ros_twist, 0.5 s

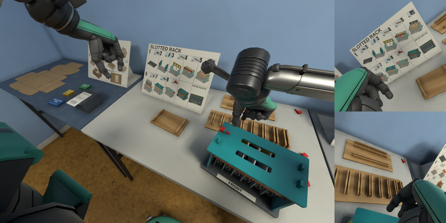R 469 -19 985, 0 -1 -100, 87 -49 0, 15, tips 15 26 124, 16 68 125, 6 44 74, -10 40 66, -21 39 60. L 375 359 1126, -1 -1 -100, -100 0 1, 19, tips 15 -23 124, 15 -71 125, 7 -43 74, -10 -40 66, -21 -39 60. Base. Head 28 37. Camera 136 41 1290, 62 37 -69, 46 -88 -6

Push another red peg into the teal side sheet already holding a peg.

right_twist: {linear: {x: 0.061, y: -0.159, z: 0.056}, angular: {x: -0.01, y: -0.01, z: -1.19}}
right_gripper: {position: 0.015}
right_thumb: {thumb_x: 0.000, thumb_y: 0.000, thumb_z: 0.000}
right_index: {index_x: 0.000, index_y: 0.000, index_z: 0.000}
right_middle: {middle_x: 0.000, middle_y: 0.000, middle_z: 0.000}
right_ring: {ring_x: 0.000, ring_y: 0.000, ring_z: 0.000}
right_little: {little_x: 0.000, little_y: 0.000, little_z: 0.000}
left_twist: {linear: {x: 0.000, y: 0.000, z: 0.000}, angular: {x: 0.00, y: 0.00, z: 0.00}}
left_gripper: {position: 0.019}
left_thumb: {thumb_x: 0.000, thumb_y: 0.000, thumb_z: 0.000}
left_index: {index_x: 0.000, index_y: 0.000, index_z: 0.000}
left_middle: {middle_x: 0.000, middle_y: 0.000, middle_z: 0.000}
left_ring: {ring_x: 0.000, ring_y: 0.000, ring_z: 0.000}
left_little: {little_x: 0.000, little_y: 0.000, little_z: 0.000}
cmd_vel: {linear: {x: 0.000, y: 0.000}, angular: {z: 0.000}}
head: {pan: 0.00, tilt: 0.00}
